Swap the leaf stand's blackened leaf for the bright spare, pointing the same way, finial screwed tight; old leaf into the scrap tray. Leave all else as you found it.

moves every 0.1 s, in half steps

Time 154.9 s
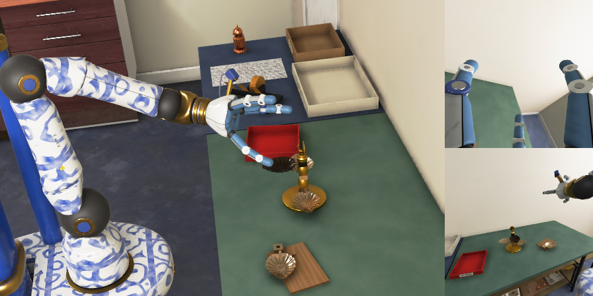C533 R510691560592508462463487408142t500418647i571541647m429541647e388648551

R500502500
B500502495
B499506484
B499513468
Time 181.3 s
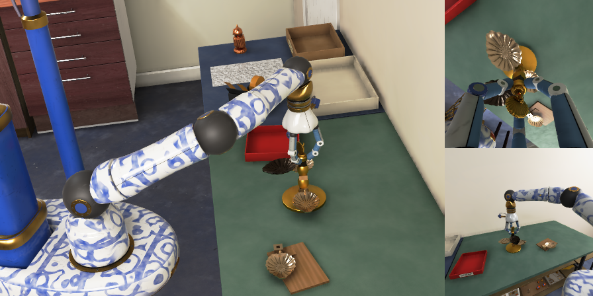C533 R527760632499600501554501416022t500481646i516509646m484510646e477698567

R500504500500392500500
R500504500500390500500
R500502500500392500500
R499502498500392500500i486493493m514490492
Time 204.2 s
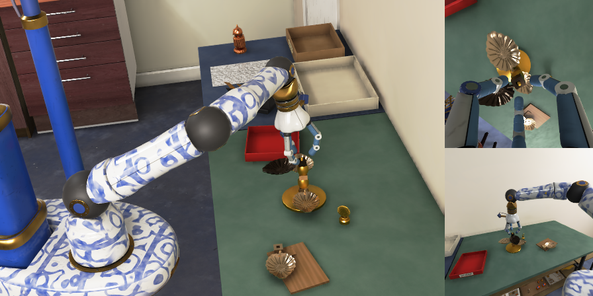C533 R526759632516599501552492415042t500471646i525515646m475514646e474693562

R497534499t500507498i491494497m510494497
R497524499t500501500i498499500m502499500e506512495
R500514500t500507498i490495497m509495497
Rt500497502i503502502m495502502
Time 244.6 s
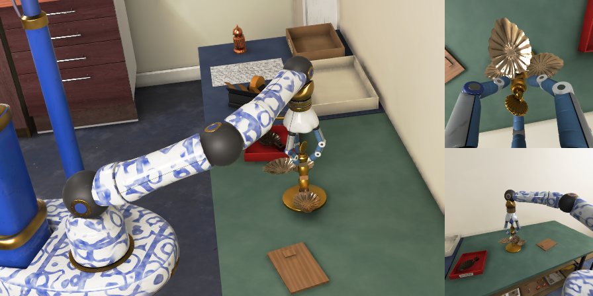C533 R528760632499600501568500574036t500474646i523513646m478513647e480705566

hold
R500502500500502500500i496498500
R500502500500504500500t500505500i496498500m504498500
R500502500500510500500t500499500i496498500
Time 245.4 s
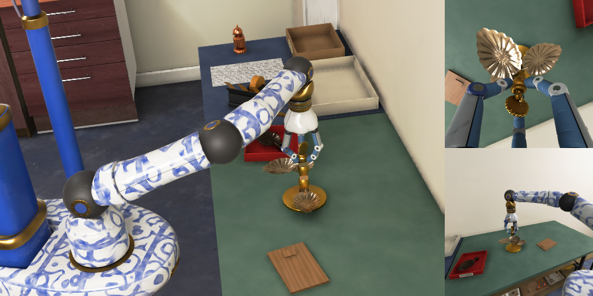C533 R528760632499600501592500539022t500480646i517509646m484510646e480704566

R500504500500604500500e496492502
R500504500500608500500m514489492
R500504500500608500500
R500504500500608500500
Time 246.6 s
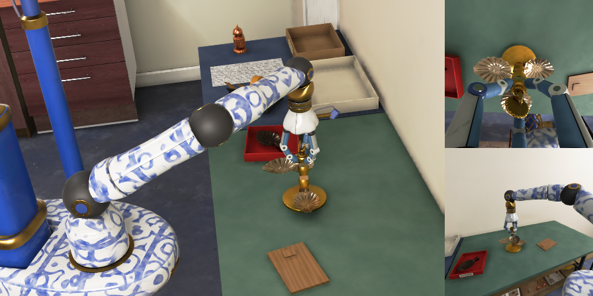C533 R528760632499600500462500408022t500481645i516510645m484510646e476695569

R501504502499608498500i487492493m514488491
R501506502500608500500
R503506501500608500500
R502504499500608500500
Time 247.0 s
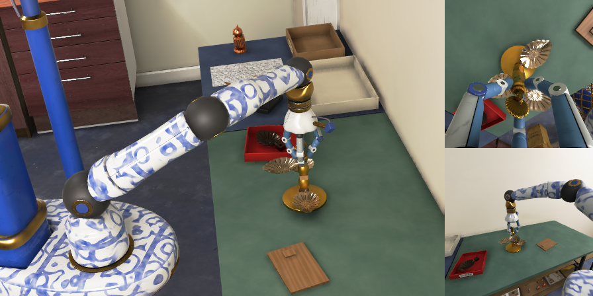C533 R528760632499600500403499474022t500481645i516510645m484510646e474691571

R502504499500610500500
R502506499500610500500
R502504499500608500500
R502504499500610500500
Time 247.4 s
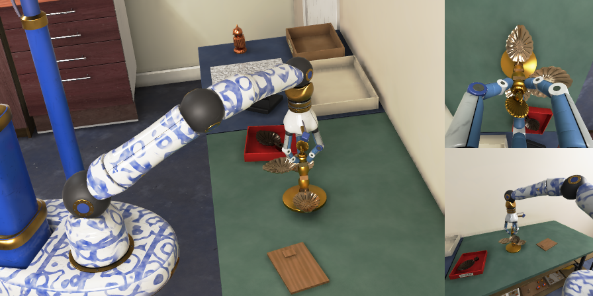C533 R528760632499600501416499554022t500481645i516510645m484510646e471688574

R502506499500608500500
R502504499500608500500m513487492
R502504499498608501500
R502506499498608501500
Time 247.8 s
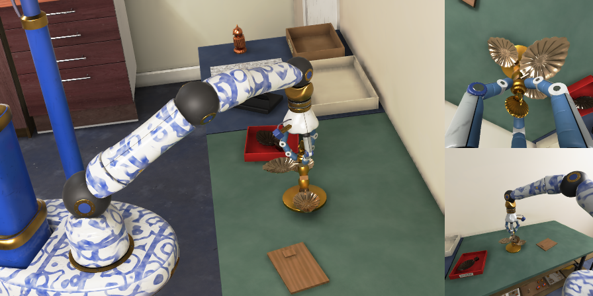C533 R528760632499600500482499598022t500480646i516509645m484510646e469685577

R502506499500610500500
R502504499500610500500
R501504497500600500500
R501506497500562500500
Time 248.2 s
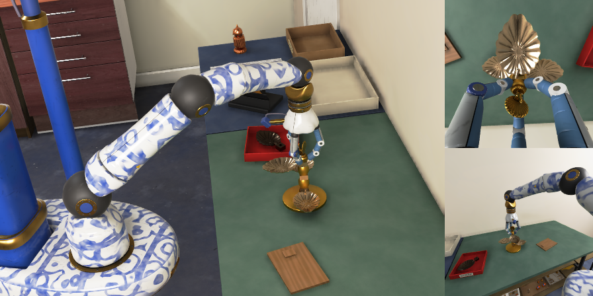C533 R528760632500600501555500584022t500480646i516509645m484509646e467682581

hold
hold
R499504498500500500500
hold
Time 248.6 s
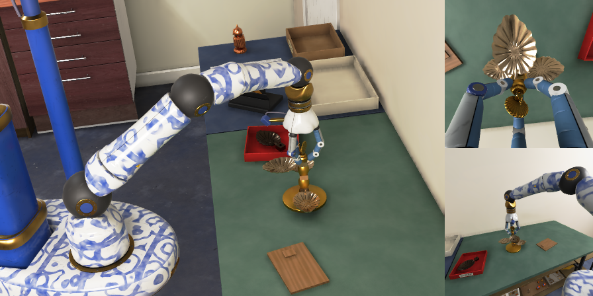C533 R528760632500600501559500581022t500480646i516509645m484509646e466682581

hold
R499504498500498500500t500509496i490494495m510491494
R499502498500496500500t500503499i497498499m504497499
R499502498500488500500t500499500i501500500m499500500
R502504499500476500500t500499500i501500500m499500500
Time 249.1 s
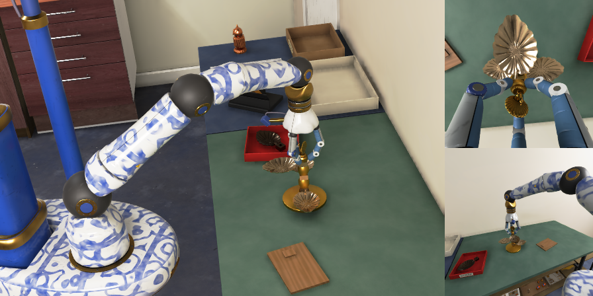C533 R528760632500600501556500583024t500479646i517510646m483510646e466682581

R500504500500452500500t500498500i502500500m499501500
R500502500500426500500t500498500i502501500m498501500
R499500498500408500500t500497500i502501500m498502500
R499500498500398500500t500498500
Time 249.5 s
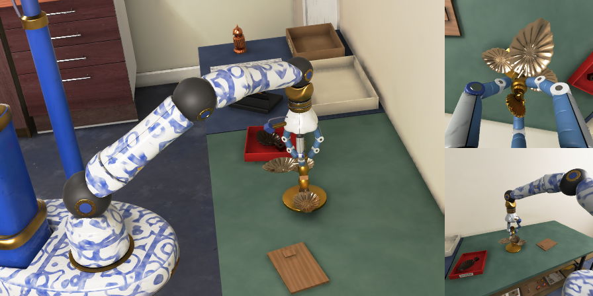C533 R528760632500600501517499599028t500477646i519512646m481511646e468683578

R500500500500394500500t500499500
R500502500500390500500i502501500m498501500
R500502500500392500500t500499500m498501500e513518482
R500500500500392500500i502501500m498501500
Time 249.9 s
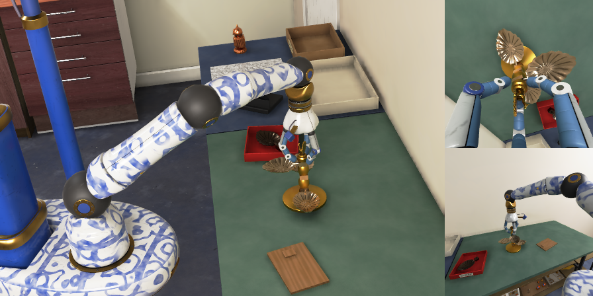C533 R528760632499600501433499574032t500475646i521512646m479512646e471687575

R500502500500392500500i502501501
R500502500499392498500
R499502498499392498500m499500500
R500502500500392500500
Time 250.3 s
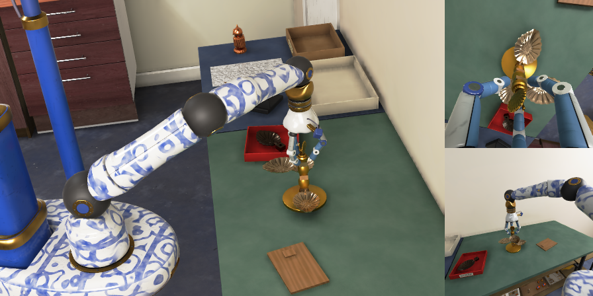C533 R528760632500600500401500511035t500475646i522513647m478513646e473690572

R498504501500392500500t500499501
R500504500500392500500
R499502498500392500500
R500502500500392500500
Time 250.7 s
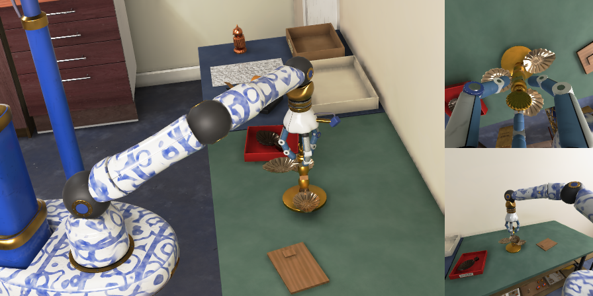C533 R528760632499600501431500427036t500474647i523513647m478513646e475693570

R500502500500392500500
R500502500500390500500
R500502500500392500500
R500502500500392500500
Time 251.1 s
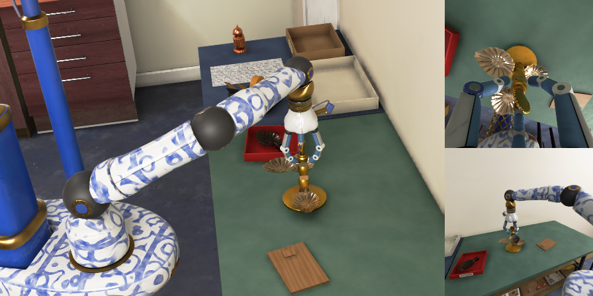C533 R528760632499600501496501400036t500474647i523513647m477513646e477697568

R499502498500392500500
R499502498500390500500
R500502500500392500500
R500502500500392500500
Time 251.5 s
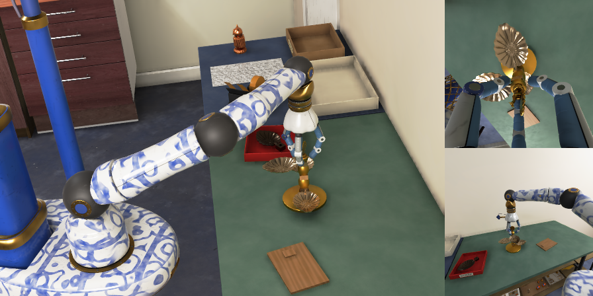C533 R528760632499600501578501437036t500474647i523513647m477513646e478700567

R500502500500392500500
R498502501499392498500
R498502501500392500500e507518496
R500502500500394500500
